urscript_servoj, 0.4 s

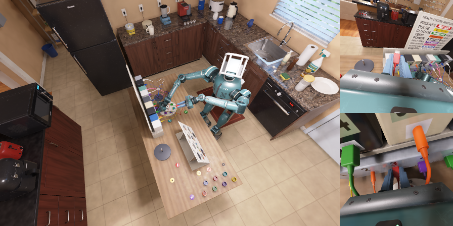R joints 79 37 -100 59 56 -42 56, 707 -337 46, 64 -15 -75, -22 -98 1, 17. L joints 129 21 -111 90 65 -35 68, 617 -25 451, 83 -45 -33, -48 -88 1, 17. Torso joints 391. Base. Camera 1034 589 1508, -25 -48 -84, -82 56 -8
servoj([1.3858, 0.6443, -1.7407, 1.0368, 0.9699, -0.7401, 0.9774]) # right
rq_move(216) # right
servoj([2.2441, 0.3678, -1.9304, 1.5622, 1.1335, -0.6100, 1.1807]) # left
rq_move(216) # left
set_torso([0.391])
set_base([0.000, 0.000, 0.0000])

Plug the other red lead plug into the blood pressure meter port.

servoj([1.3837, 0.6495, -1.7379, 1.0416, 0.9553, -0.7325, 0.9876]) # right
rq_move(255) # right
servoj([2.2435, 0.3669, -1.9305, 1.5605, 1.1348, -0.6094, 1.1793]) # left
rq_move(254) # left
